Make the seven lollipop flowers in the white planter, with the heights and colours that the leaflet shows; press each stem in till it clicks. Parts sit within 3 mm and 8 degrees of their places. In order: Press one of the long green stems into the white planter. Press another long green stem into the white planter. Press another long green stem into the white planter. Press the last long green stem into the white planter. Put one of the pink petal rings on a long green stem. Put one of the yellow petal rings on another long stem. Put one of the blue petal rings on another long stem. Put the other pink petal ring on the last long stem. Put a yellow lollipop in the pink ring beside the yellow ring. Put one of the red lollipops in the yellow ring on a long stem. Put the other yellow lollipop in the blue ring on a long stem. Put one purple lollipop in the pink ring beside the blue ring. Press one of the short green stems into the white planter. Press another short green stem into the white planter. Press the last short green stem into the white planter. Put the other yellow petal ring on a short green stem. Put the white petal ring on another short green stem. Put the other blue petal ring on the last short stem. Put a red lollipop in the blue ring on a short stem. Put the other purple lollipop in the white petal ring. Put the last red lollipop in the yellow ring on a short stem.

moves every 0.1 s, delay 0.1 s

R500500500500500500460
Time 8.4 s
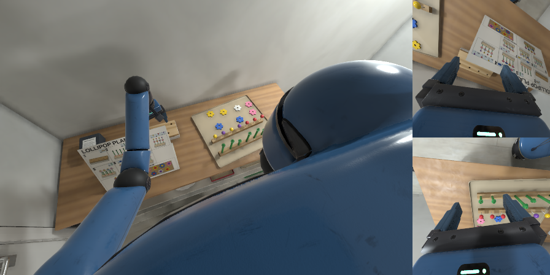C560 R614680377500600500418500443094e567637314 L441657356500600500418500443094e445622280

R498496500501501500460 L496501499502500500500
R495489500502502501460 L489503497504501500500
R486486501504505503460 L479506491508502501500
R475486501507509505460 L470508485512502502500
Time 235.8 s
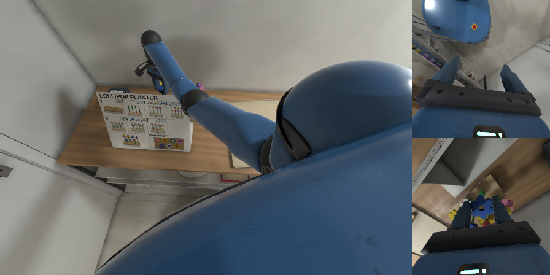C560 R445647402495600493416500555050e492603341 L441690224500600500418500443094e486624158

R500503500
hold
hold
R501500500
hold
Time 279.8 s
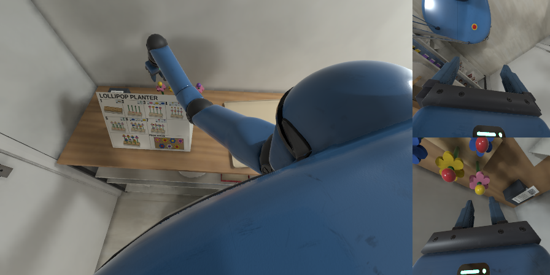C560 R437643422472591532426500433036e496610338 L441690224500600500418500443094e486624159

hold
R500500500
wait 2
R501509499
R501518498
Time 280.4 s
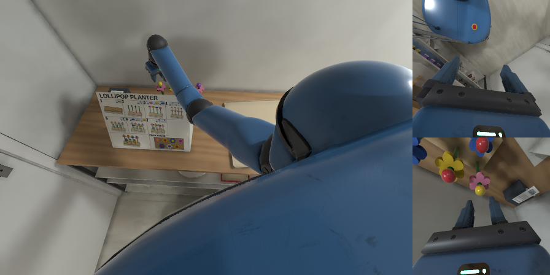C560 R437643422472590532426500433036e496611338 L441690224500600500418500443094e486624159

R500520498
R500516499
R500511500
R500507500
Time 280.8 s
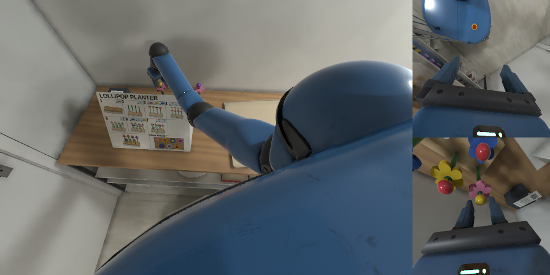C560 R437652421472591532426500433036e497613337 L441690224500600500418500443094e486624158

R500503500
hold
hold
R500499500500500500464
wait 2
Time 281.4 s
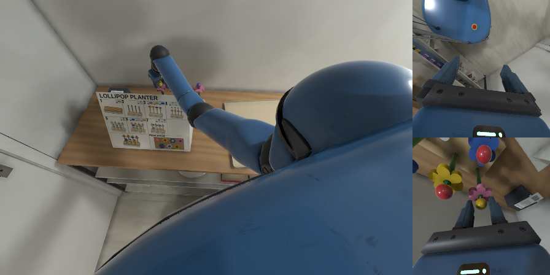C560 R437653421472591532426500433036e497613337 L441690224500600500418500443094e486624158

hold
hold
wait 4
R500500500
R500500501
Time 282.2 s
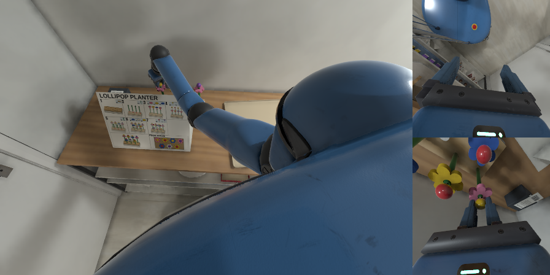C560 R437653421472591532426500433023e497613337 L441690224500600500418500443094e486624158

hold
R500500501
hold
R500500501
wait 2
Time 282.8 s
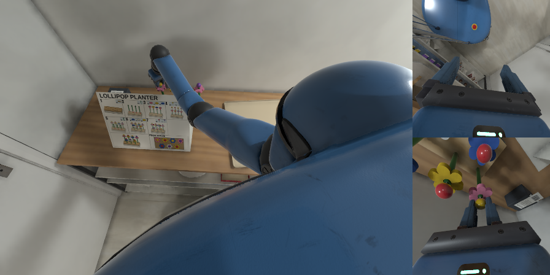C560 R437653422472591532426500433023e497613337 L441690224500600500418500443094e486624159

hold
hold
R500500500500500500527
hold
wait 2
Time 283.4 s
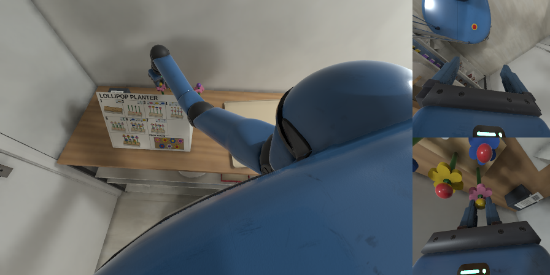C560 R437653422472591532426500433037e497613337 L441690224500600500418500443094e486624158

hold
hold
R500497500
R500491500
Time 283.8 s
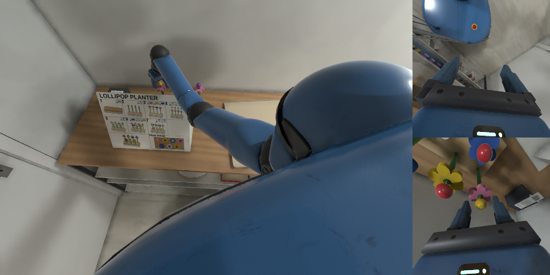C560 R437653422472591532426500433050e497613337 L441690224500600500418500443094e486624158

R500485500
R500480500
R501473498500501500500
R504465494499504499500
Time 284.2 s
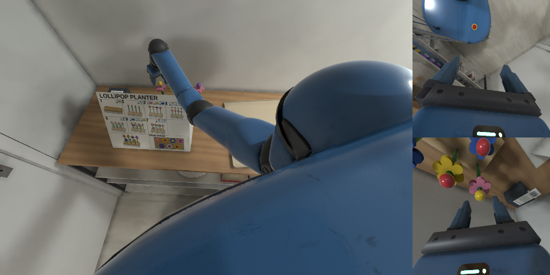C560 R437644422472591532425500434050e496611338 L441690224500600500418500443094e486624158

R509458488498508499500
R514453481497512498500
R517461478496515497500
R516475480496514497500
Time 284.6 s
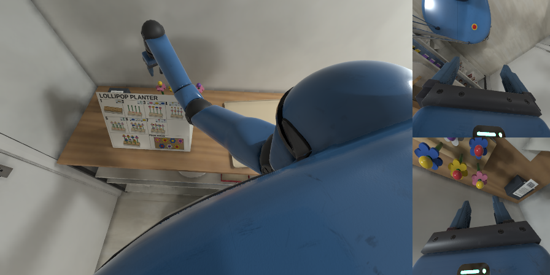C560 R443625414480592532415500447050e494610337 L441690224500600500418500443094e486624159

R512492485497511498500
R507506490497508499500
R504510495498504499500
R502506498
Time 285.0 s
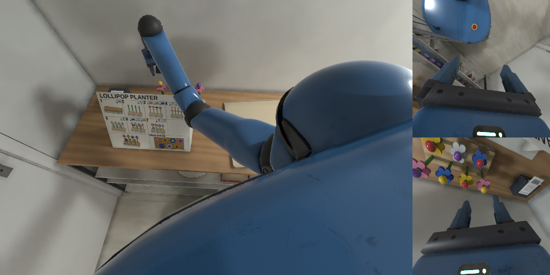C560 R447625410485594531410500457050e494612336 L441690224500600500418500443094e486624158

hold
hold
hold
hold
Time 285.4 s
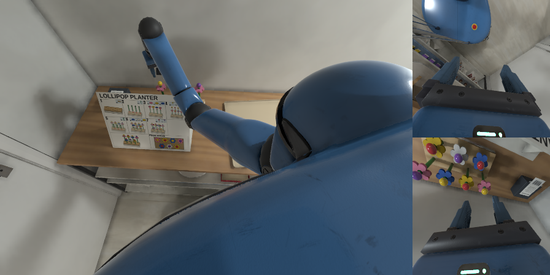C560 R447626409485594531410500457050e494613335 L441690224500600500418500443094e486624159

hold
hold
hold
hold
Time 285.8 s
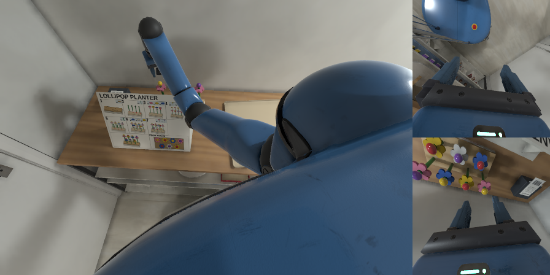C560 R447626409485594531410500457050e494613335 L441690224500600500418500443094e486624158

hold
hold
hold
hold
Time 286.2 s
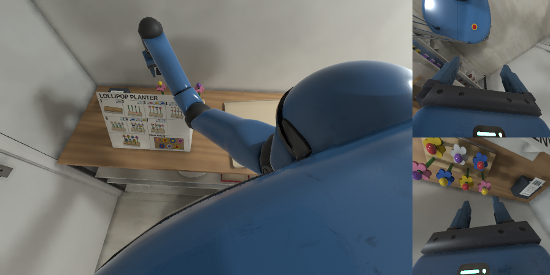C560 R447626409485594531410500457050e494613335 L441690224500600500418500443094e486624158

done
